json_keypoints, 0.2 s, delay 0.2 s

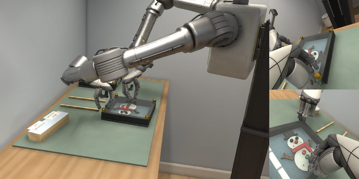R 509 15 71, -25 5 -97, 73 66 -16, 5, tips 17 40 134, 25 61 135, 7 62 135, -11 43 72. L 555 223 80, 0 1 -100, 54 84 1, 25, tips 15 -30 134, 26 -71 136, 6 -71 135, -11 -44 72. Base. Camera -134 1256 635, 43 -83 -35, -88 -48 6
{"right": {"points": [539.2, 8.4, 186.7, 499.6, 6.3, 72.8, 518.1, 22.9, 68.8], "thumb": [16.8, 40.1, 134.3], "index": [25.4, 61.3, 135.5], "middle": [6.9, 61.7, 135.3], "ring": [-10.7, 43.1, 71.7]}, "left": {"points": [555.4, 222.1, 200.1, 567.3, 242.1, 80.3, 543.1, 204.7, 80.0], "thumb": [15.2, -30.2, 133.9], "index": [25.7, -71.3, 135.5], "middle": [6.4, -70.7, 135.4], "ring": [-10.7, -43.8, 71.6]}, "base": [0.0, 0.0, 0.000]}

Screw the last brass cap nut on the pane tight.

{"right": {"points": [539.8, 8.3, 181.0, 495.9, 2.7, 68.0, 521.9, 26.3, 62.3], "thumb": [17.2, 39.9, 134.4], "index": [25.4, 61.4, 135.5], "middle": [8.0, 81.3, 142.4], "ring": [-10.7, 43.1, 71.8]}, "left": {"points": [553.6, 223.9, 192.6, 547.6, 245.8, 72.7, 560.6, 203.0, 72.6], "thumb": [15.1, -30.8, 134.0], "index": [25.9, -71.2, 135.7], "middle": [6.3, -70.0, 135.1], "ring": [-10.7, -43.8, 71.8]}}
